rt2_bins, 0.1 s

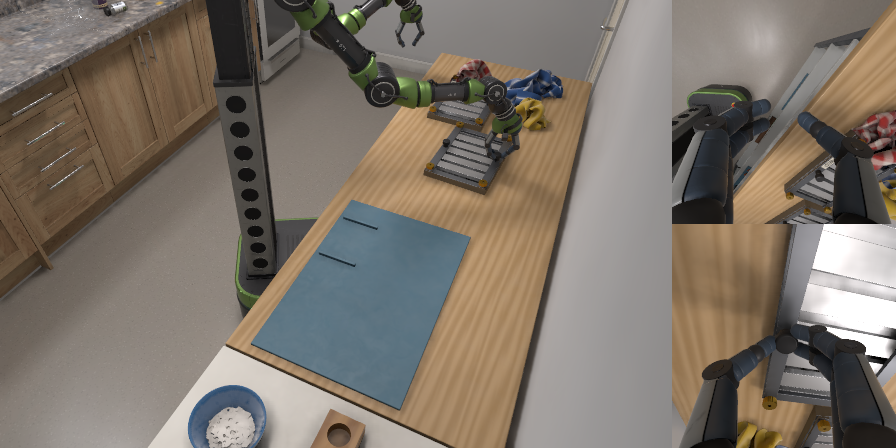R 726 -218 920, 0 0 -100, -95 30 0, 15, tips 0 -16 144, 12 15 146, -12 16 146. L 541 476 997, 0 -1 -100, 100 -4 0, 30, tips 0 24 145, 12 -23 146, -12 -23 147. Base. Camera 95 -1531 1904, 5 72 -69, 100 -7 0

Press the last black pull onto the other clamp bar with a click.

0 128 128 128 128 128 128 255 128 128 128 128 128 128 128 128 128 128 128 128 128 128 128 195 128 128 128 128 128 128 128 128 128 128 128 128
